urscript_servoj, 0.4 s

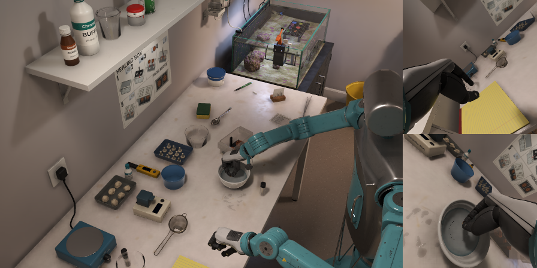R joints 61 23 -53 96 16 -96 68, 603 -159 48, 0 0 -100, 93 -37 0, 0, tips 15 38 123, 17 52 124, 7 45 64. L joints 93 74 -79 108 70 -39 22, 600 324 197, 30 -11 -95, -89 33 -32, 9, tips 15 -30 124, 15 -64 125, 7 -44 74. Torso joints 212. Base. Camera 530 1102 1288, 12 -77 -63, -99 -14 -2
servoj([1.0620, 0.4029, -0.9172, 1.6770, 0.2816, -1.6813, 1.1829]) # right
rq_move(255) # right
set_thumb([0.015, 0.038, 0.123]) # right
set_index([0.017, 0.052, 0.124]) # right
set_middle([0.007, 0.045, 0.064]) # right
servoj([1.6220, 1.2943, -1.3797, 1.8833, 1.2299, -0.6810, 0.3760]) # left
rq_move(231) # left
set_thumb([0.015, -0.030, 0.124]) # left
set_index([0.015, -0.064, 0.125]) # left
set_middle([0.007, -0.044, 0.074]) # left
set_torso([0.212])
set_base([0.000, 0.000, 0.0000])

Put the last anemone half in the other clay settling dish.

servoj([1.1944, 0.3507, -1.0207, 1.6839, 0.2206, -1.8650, 1.1438]) # right
set_thumb([0.015, 0.041, 0.122]) # right
set_index([0.017, 0.050, 0.123]) # right
set_middle([0.007, 0.044, 0.064]) # right
rq_move(232) # left
set_base([0.000, 0.000, 0.0001])
